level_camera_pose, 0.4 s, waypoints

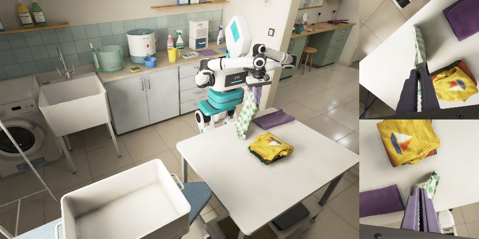R 449 644 1092, 13 99 3, -99 13 0, 3. L 451 646 1252, -14 95 -26, 99 13 -3, 7. Base. Camera 952, -1 57 82, 100 3 0
R612661523513599503401513500003 L613661563486595474599513497007 B500500500

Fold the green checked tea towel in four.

R614654525519598500404518520005 L623655564487595471597506477008
